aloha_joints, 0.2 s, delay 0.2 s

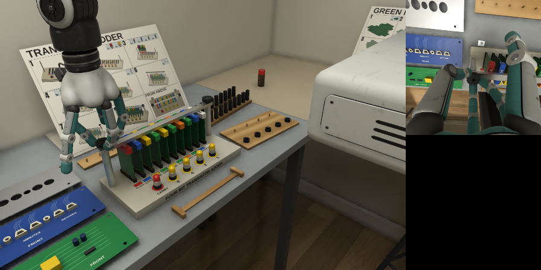R joints -31 44 95 0 40 169, 547 292 139, 0 0 -100, -74 -67 0, 21, tips 0 -18 146, 90 -29 145, 11 16 146, -11 15 146, -91 -29 145. Torso joints 783. Base. Camera 29 490 441, 64 -58 -50, -69 -72 -4
[-0.539, 0.774, 1.664, -0.001, 0.704, 2.949, 0.13, 0.000, -0.018, 0.146, 0.090, -0.029, 0.145, 0.011, 0.016, 0.146, -0.011, 0.015, 0.146, -0.091, -0.029, 0.145, 0.783, 0.000, 0.000, 0.000]

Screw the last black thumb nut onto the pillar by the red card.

[-0.539, 0.775, 1.661, -0.004, 0.707, 2.599, 0.15, 0.000, -0.019, 0.146, 0.090, -0.029, 0.145, 0.012, 0.017, 0.146, -0.013, 0.016, 0.146, -0.091, -0.029, 0.145, 0.783, 0.000, 0.000, 0.000]
